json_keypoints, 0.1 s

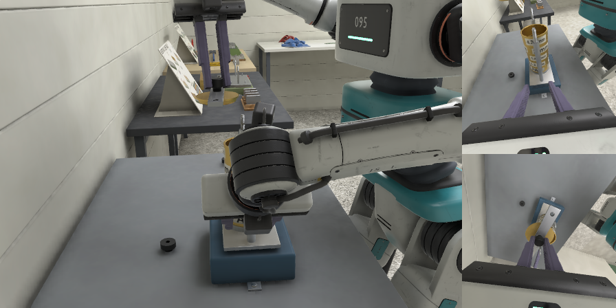R 462 55 333, -1 34 -94, -100 -3 0, 23. L 462 265 156, -14 -75 -64, -98 18 0, 52. Base. Camera 612 837 473, -20 -92 -34, -97 23 -4
{"right": {"points": [463.3, 14.3, 445.7, 483.8, 55.3, 332.7, 440.9, 54.1, 332.6]}, "left": {"points": [478.5, 355.1, 232.9, 426.6, 271.1, 155.7, 497.4, 258.1, 155.8]}, "base": [0.0, 0.0, 0.000]}

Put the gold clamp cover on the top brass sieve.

{"right": {"points": [453.4, 54.9, 433.3, 460.6, 96.5, 320.5, 440.3, 94.9, 320.4]}, "left": {"points": [478.6, 355.1, 233.1, 426.8, 271.0, 156.1, 497.5, 258.1, 156.1]}}
